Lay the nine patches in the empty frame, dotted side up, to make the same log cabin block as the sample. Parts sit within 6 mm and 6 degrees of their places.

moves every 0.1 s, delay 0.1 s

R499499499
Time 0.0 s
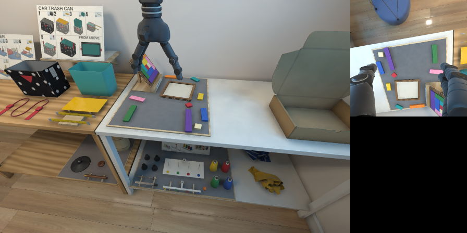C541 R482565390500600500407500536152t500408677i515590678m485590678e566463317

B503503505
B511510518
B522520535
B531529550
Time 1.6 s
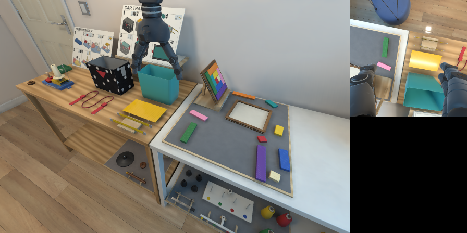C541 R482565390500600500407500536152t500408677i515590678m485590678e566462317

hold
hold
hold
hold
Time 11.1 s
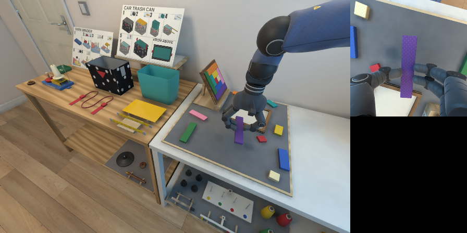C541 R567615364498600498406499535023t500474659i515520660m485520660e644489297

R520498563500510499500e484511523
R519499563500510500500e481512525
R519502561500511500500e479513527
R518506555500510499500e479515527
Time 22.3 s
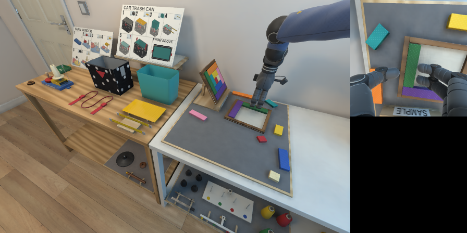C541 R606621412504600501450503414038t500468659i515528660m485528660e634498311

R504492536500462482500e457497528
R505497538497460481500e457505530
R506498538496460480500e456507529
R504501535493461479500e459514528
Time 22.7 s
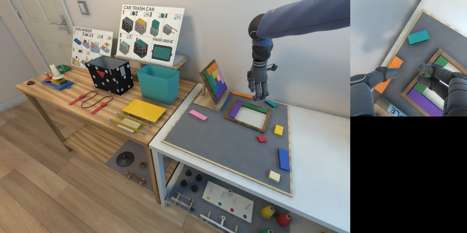C541 R610617428526596508509506401040t500468659i515530660m485531660e618495321

R503503531492462478500e459515527
R502505526490465478500e460513523
R502507520491470480500e471518520
R501508512494481486500e484518514
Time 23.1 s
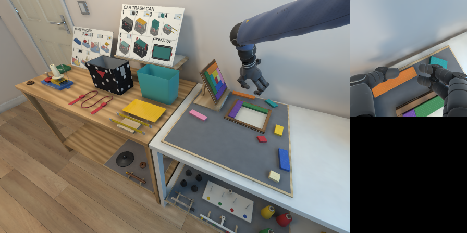C541 R612618441547587515557483419040t500468659i515531660m485531660e602499331

R501510506497491493500
R500507501
R498502500500499499500
hold
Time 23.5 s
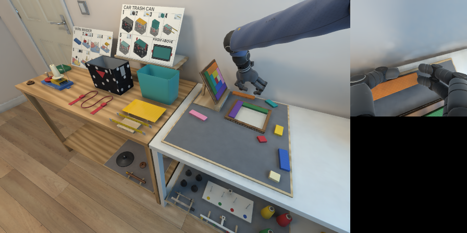C541 R613622443553583517564474428040t500468659i515531660m485531660e597503335

hold
hold
R500503499
R500507500
R499508500
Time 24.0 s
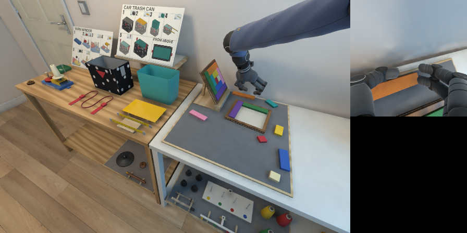C541 R613622443553583517565474428040t500468659i515531660m485531660e597504335

R498507499
R497504495
R495502491
R492500486
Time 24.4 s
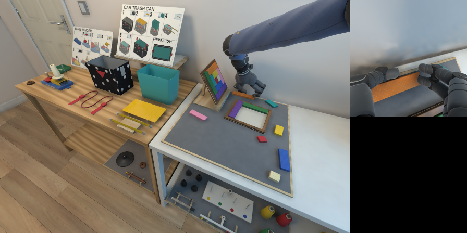C541 R613626443553583517565474428040t500468659i515531660m485530660e598506335

R491500484
R492499485
R494498489
R497494495t500500499
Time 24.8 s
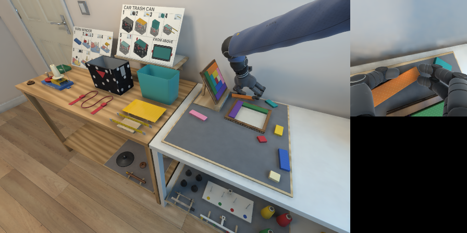C541 R610626437553583518565474428040t500468659i515531660m485531660e600503334

R499491500
R500489501
R499491500
R499494499
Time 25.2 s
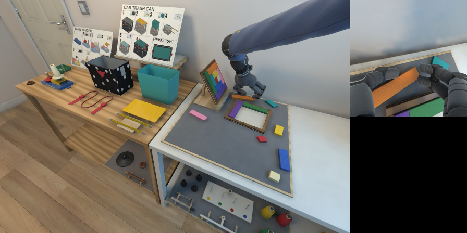C541 R609624437553583518565474428040t500468658i515531660m485531660e600501333

R499496499
hold
hold
hold
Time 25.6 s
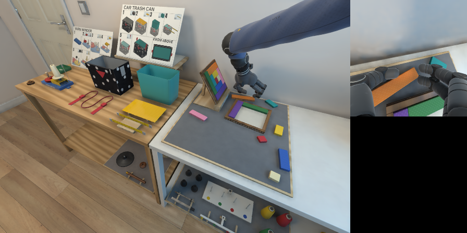C541 R609622436553583517565474428040t500468658i515531660m485531660e600500332

R498492499501501501500t500499501i500501500m500501500
R496487499502504503500
R493488497505513510500
R490494496508523518500
R491498496508532523500
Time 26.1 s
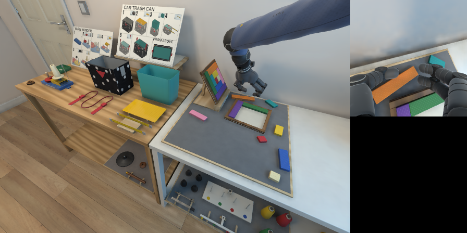C541 R608619436549586516560480422042t500467659i515531660m485531660e603499331

R491500496507536525500
R491502497504538525500e528526497
R494504497502538524500e524526498
R496506499499535521500e514522501
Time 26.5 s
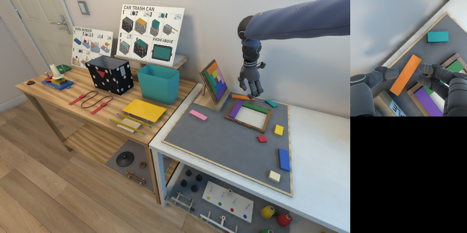C541 R603620434524597508518504402042t500467659i515531660m485532660e616507328

R499507499497530518500e509521503
R499508500497519511500
R499509499499509505500
R498506499
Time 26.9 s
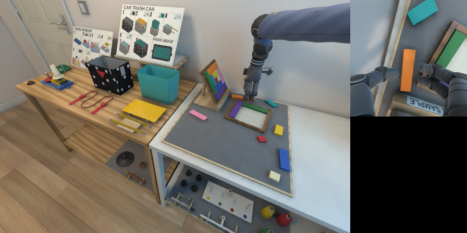C541 R602623434501600500475501403042t500467659i515531660m485532660e621513328

R499501499
hold
hold
hold
R499504501t500506500i500495500m500495500
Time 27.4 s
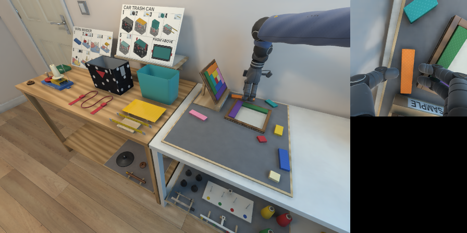C541 R602625434500600500473500404042t500467659i515531660m485532660e622515328

R499508502499500500500
R498508501i500495500m500495500
R498504500t500503500i500495500m500495500
Rt500502500i500495500m500496500
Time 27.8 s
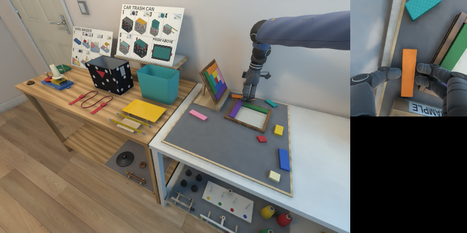C541 R602628435500600499473499404032t500472659i515527660m485526660e621517329

Rt500502500i500495500m500496501
Rt500503500i500495500m500496501
Rt500504500i500495500m500496501
Rt500499499i500500499m500499500
Rt500502498i500498498m500498499
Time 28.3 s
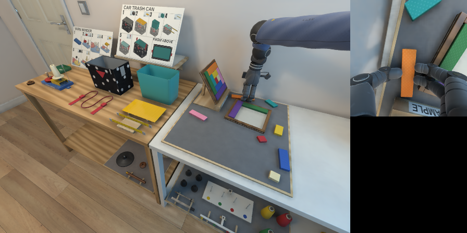C541 R602628435500600499473499404025t500474659i515522661m485522660e621517329

R499498499i500497498
R499488498500499500500t500504499m500498499
R500476493501496500500m500498499
R501469477501485500500i500497500m500497499
R503471459500472500500t500505498i500496499
